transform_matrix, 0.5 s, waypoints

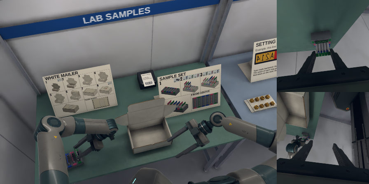R 374 -222 236, -13 83 -55, -99 -16 -1, 80. L 532 278 97, -13 81 -57, -99 -16 -1, 56. Base. Camera 13 33 1292, 57 -13 -81, -24 -97 -2
right matrix: 0.096 -0.987 -0.127 0.374 -0.542 -0.159 0.825 -0.222 -0.835 -0.010 -0.551 0.236; gripper: 0.080
left matrix: 0.099 -0.987 -0.126 0.532 -0.559 -0.160 0.814 0.278 -0.823 -0.011 -0.567 0.097; gripper: 0.056
base: 0.000 0.000 0.000

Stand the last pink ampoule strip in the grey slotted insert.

right matrix: 0.096 -0.987 -0.127 0.374 -0.543 -0.159 0.825 -0.222 -0.834 -0.010 -0.551 0.237
left matrix: 0.100 -0.987 -0.122 0.532 -0.560 -0.157 0.813 0.278 -0.822 -0.013 -0.569 0.067; gripper: 0.050
